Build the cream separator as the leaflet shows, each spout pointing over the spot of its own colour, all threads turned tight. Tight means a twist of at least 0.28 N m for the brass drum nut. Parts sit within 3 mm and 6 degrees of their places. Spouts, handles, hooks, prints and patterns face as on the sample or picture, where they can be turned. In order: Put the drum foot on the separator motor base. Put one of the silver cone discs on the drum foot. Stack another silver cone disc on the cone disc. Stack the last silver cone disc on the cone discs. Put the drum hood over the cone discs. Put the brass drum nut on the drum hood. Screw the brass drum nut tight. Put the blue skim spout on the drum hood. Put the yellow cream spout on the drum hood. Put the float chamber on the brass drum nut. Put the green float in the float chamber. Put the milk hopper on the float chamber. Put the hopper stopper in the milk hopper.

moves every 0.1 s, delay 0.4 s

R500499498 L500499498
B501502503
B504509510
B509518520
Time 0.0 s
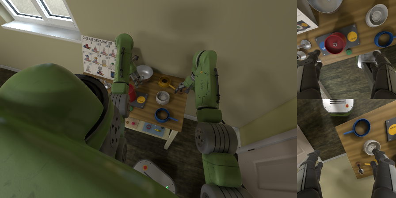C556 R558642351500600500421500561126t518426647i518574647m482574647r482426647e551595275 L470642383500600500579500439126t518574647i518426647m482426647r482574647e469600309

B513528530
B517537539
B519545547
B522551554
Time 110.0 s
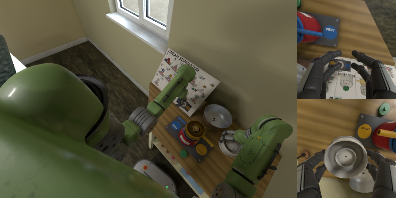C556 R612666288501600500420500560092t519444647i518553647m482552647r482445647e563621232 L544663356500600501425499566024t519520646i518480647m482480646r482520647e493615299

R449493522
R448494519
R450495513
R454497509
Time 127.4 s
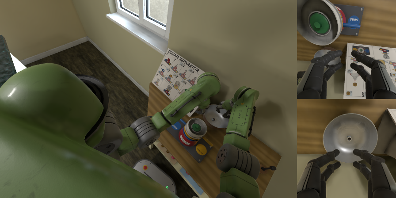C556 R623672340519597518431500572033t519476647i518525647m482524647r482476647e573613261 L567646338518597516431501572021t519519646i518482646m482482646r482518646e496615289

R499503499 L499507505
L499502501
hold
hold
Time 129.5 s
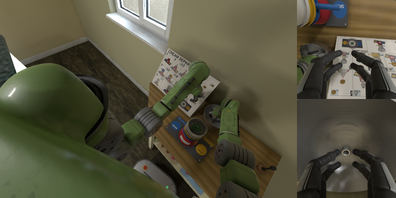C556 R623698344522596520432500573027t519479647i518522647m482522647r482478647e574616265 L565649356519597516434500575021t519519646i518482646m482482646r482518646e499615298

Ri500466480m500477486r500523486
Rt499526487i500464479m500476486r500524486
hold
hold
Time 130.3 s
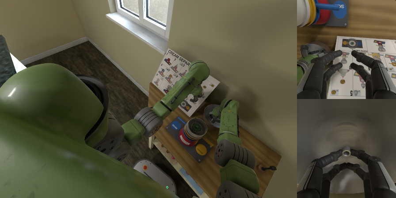C556 R622699344522596520432500573014t518485645i518515645m482505641r482495641e574616265 L565649356519597516434500575021t519519646i518482646m482482646r482518646e498615298

R498484496
R496469493500499500500
R493455487
R488448481500498500500
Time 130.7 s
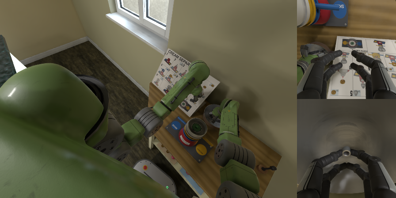C556 R623698343522596520432500573014t518485645i518515645m482505641r482495641e574616265 L565649356519597516434500575021t519519646i518482646m482482646r482518646e498615298

R486444477
R485445478500498500500
R484445479499498500500
R484445480499498500500
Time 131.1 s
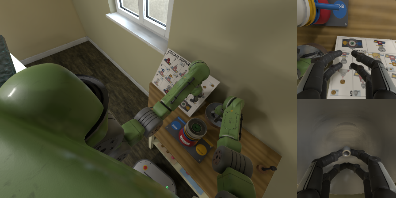C556 R621686340521595521431500572014t518485645i518516645m482505641r482495641e571618260 L565649356519597516434500575021t519519646i518482646m482482646r482518646e498615298

R483445481499498500500
R481447481499498500500
R476453479499497501500
R469462476499497501500
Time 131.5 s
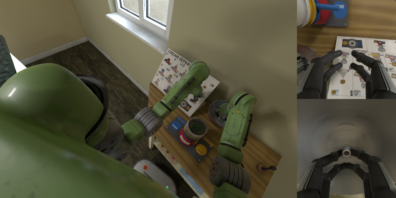C556 R616668333521595522429500571014t518485645i518516645m482505641r482495641e567620251 L565649356519597516434500575021t519519646i518482646m482482646r482518646e499615298

R461475474499496500500t501525487i499463478
R454486475499496500500i499463478
R447493479499495501500i499463478
R445495484499495501500i499463478
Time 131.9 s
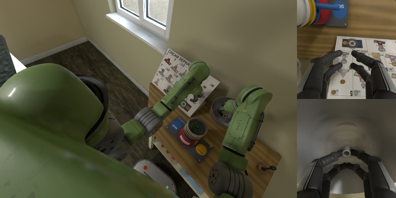C556 R608647325521595522427500568014t518485645i518516645m482505641r482495641e563616246 L565649356519597516434500575021t519519646i518482646m482482646r482518646e498615298

R446496489499496500500i499463478
R451498494499497500500i499464479
R463503498500497501500i499464479
R477508499i499463478
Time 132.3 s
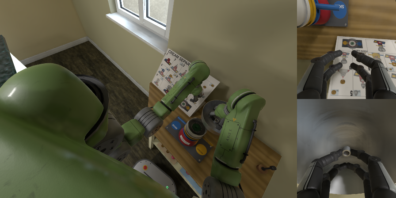C556 R588641315519595524422500563014t519485645i518515645m482505641r482495641e555617237 L565649357519597516434500575021t519519646i518482646m482482646r482518646e499615299

R489507499i499463478
Ri499463478
Ri499463478
Ri499463478
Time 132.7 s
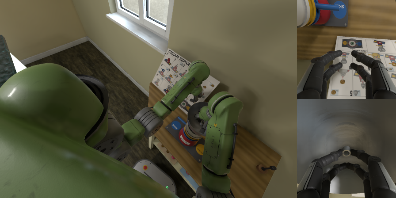C556 R571641313518595524420500559014t519485645i518515645m482505641r482495641e549618231 L565649357519597516434500575021t519519646i518482646m482482646r482518646e499615299

Ri499463478
Ri499463478
Ri499463478
Ri499463478
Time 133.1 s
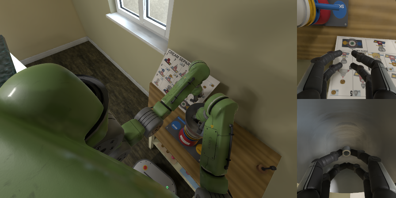C556 R569643313518595524419500559014t519485645i518515645m482505641r482495641e548619230 L565649357519597516434500575021t519519646i518482646m482482646r482518646e499615298

R500499499i499463478
R500500499i499463478
Ri499463478
Ri499463478
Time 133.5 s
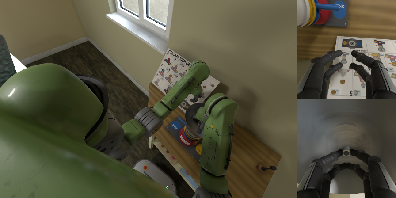C556 R569643313518595524419500559014t519485645i518515645m482505641r482495641e548619230 L565649357519597516434500575021t519519646i518482646m482482646r482518646e499615298

Ri499463478
Ri499463478
R499500498i499463478
R499504498i499463478
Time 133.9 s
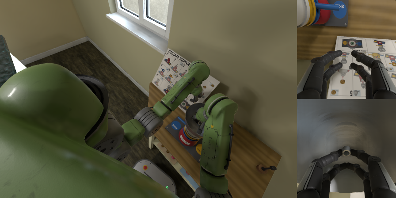C556 R569644313518595524419500559014t519485645i518515645m482505641r482495641e548620230 L565649357519597516434500575021t519519646i518482646m482482646r482518646e499615298

R500507498i499463478e500501497
R500507499i499463478
R499507499i499463478
R499505499i499463478
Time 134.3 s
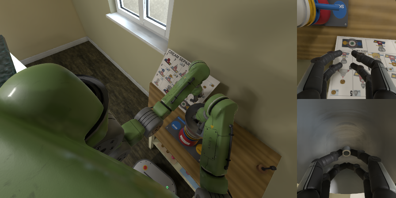C556 R569644313518595524419500559014t519485645i518515645m482505641r482495641e548620230 L565649357519597516434500575021t519519646i518482646m482482646r482518646e499615298

R499502499i499463478
R499501499i499463478
hold
hold
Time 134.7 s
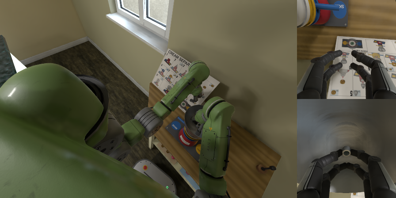C556 R569648313518595524420500559014t519485645i518515645m482505641r482495641e548621229 L565650357519597516434500575021t519519646i518482646m482482646r482518646e499615298

R500500499t500519491i499471485m500481489r500519489
R500501499t500507497i500489496m500493497r500507497
Rt500499500i500501500m500501500r500499500
R500499498t500499500
Rt500498500i500501500m500501500r500499500
R499499499t500498500i500501500m500502500r500498500
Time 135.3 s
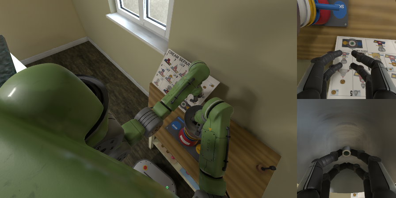C556 R570649313518595524419500559014t519485645i518516645m482505642r482495642e548622229 L565650357519597516434500575021t519519646i518482646m482482646r482518646e499615298

R499498499t500494500i500505500m500508501r500492501
R499496499t500494501i500507500m500512503r500487503
R500493499i500506500m500513503r500487503
R500488499t500497501i500503501m500510503r500490503
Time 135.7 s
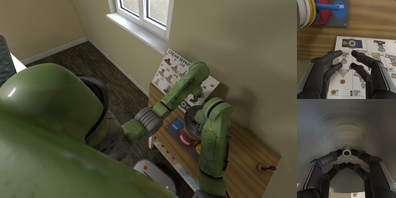C556 R570649313518595524419500559020t519483646i518518646m482507642r482493642e548622229 L565650357519597516434500575021t519519646i518482646m482482646r482518646e499615299

R499479499m500506502r500494502
R500470499m500504501r500496501
R501462499
R506460498500501500500
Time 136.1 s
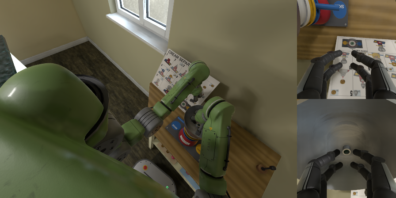C556 R570647313518595524419500559032t519477646i518524646m482519645r482481645e548621229 L565650357519597516434500575021t519519646i518482646m482482646r482518646e499615299

R519469496501503499500
R534481494501505499500
R546492491501506499500
R552497489501507499500
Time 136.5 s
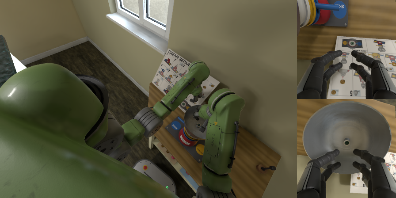C556 R570635313518595524419500559033t519476647i518525647m482524646r482476646e549616232 L565650357519597516434500575021t519519646i518482646m482482646r482518646e499615298

R554501486501508498500
R554501485502508498500e514502499
R550509484502507498500
R548516482501507497500
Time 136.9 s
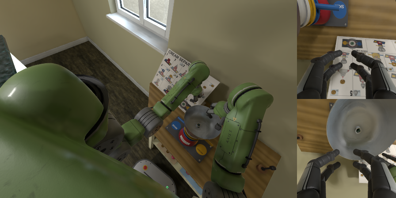C556 R585628310520595524424500565033t519476647i518525647m482524646r482476646e552610234 L565650357519597516434500575021t519519646i518482646m482482646r482518646e499615299

R546523481501507497500
R546525480501508498500
R545526479501507498500
R543526478501507498500
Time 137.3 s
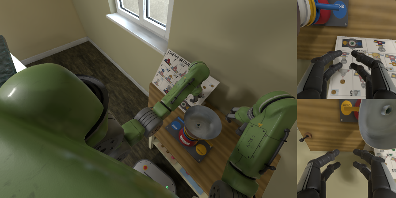C556 R607631305524594524431499572033t519476647i518525647m482524646r482476646e558612233 L565650357519597516434500575021t519519646i518482646m482482646r482518646e499615298

R542526476501507498500
R542525475502507497500
R541525474502507497500
R540525473501507498500
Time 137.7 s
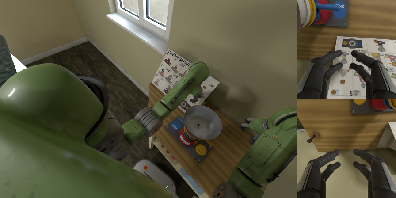C556 R626641296528593522438500579033t519476647i518525647m482524646r482476646e563618231 L565650357519597516434500575021t519519646i518482646m482482646r482518646e499615298

R539525471501507498500
R538525470501507497500
R537525468501507497500
R536524468500507498500
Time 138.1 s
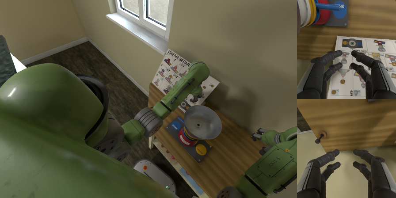C556 R643652286533592521447500585033t519476647i518525647m482524646r482476646e567623229 L565650357519597516434500575021t519519646i518482646m482482646r482518646e499615299

R533523469500507498500e512502494
R529522472500506498500e511501494
R520521479501504498500e506502495
R511518487
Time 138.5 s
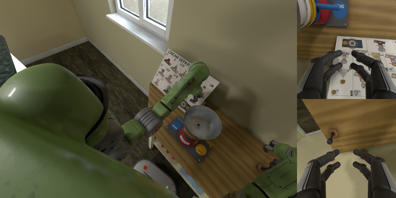C556 R659662274537591519455499589033t519476647i518525647m482524646r482476646e571627226 L565650357519597516434500575021t519519646i518482646m482482646r482518646e498615299

R503510495500501499500
R500503499
hold
R498499500
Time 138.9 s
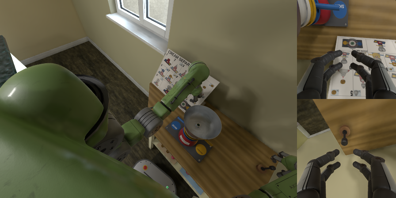C556 R670671264539590517461500592033t519475647i518525647m482524646r482476646e575627224 L565650357519597516434500575021t519519646i518482646m482482646r482518646e498615299

hold
hold
hold
hold
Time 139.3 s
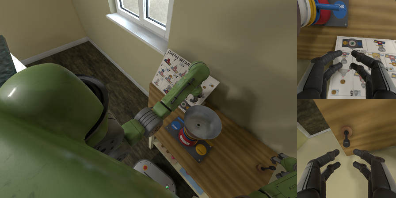C556 R671673263540590517462500592033t519476647i518525647m482524646r482476646e575628223 L565650357519597516434500575021t519519646i518482646m482482646r482518646e499615299

hold
R498498500
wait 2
R499499500
hold
R499503500
R499510500
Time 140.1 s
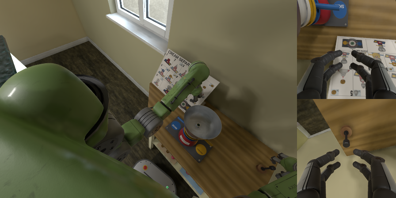C556 R671673263540590517462500592033t519475647i518525647m482524646r482476646e575628223 L565650357519597516434500575021t519519646i518482646m482482646r482518646e499615299

R499515501
R499516500
R499514500
R499510499
R499505500t499506500i500494500m500495501r500505501
R499502499t499512500i500488500m500490501r500510501
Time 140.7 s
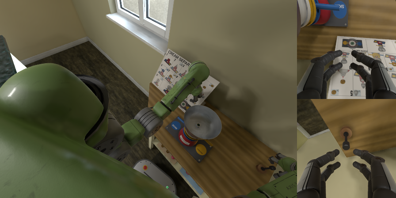C556 R671677263540590517462500592033t519476647i518525647m482524646r482476646e575629223 L565650357519597516434500575021t519519646i518482646m482482646r482518646e499615299

R499501500t500512500i500487500m500488500r500512500
Rt500504499i500494498m500494498r500506498
Rt500512494i500481491m500483492r500517492
Rt500522488i500468482m500473484r500527484
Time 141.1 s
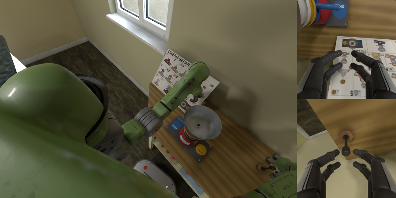C556 R671682263540590517462500592031t519476647i518524647m482524646r482476646e575630223 L565650357519597516434500575021t519519646i518482646m482482646r482518646e498615299

R499500499t500528485i500462477m500468480r500532480
Rt500526486m500475485r500525485
Rt500527486i500462477m500475485r500525485
R498492500
